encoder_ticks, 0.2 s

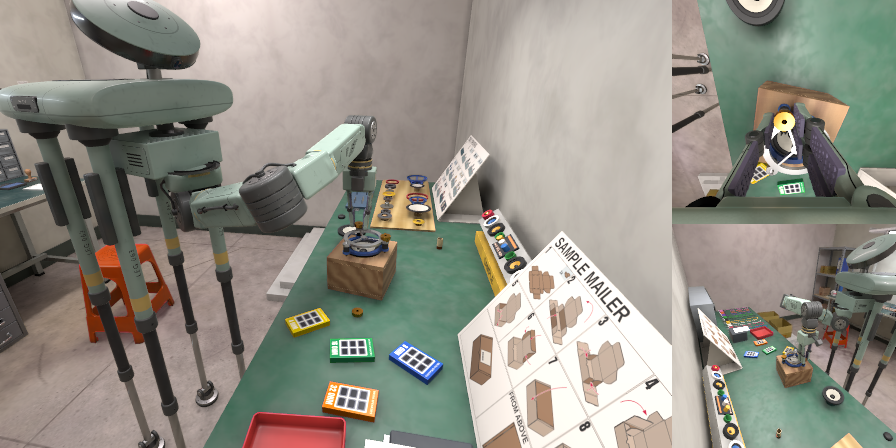R joints 22 105 -72 114 -69 100 -13, 551 257 159, 0 -1 -100, 94 33 0, 24. Torso joints 611. Base. Camera 947 -542 533, -47 79 -40, 87 50 -2
2294,3242,1227,3345,1266,3184,1901,24,611,0,0,2048

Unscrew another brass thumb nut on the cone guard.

2294,3236,1232,3347,1263,3185,1598,20,610,0,0,2048
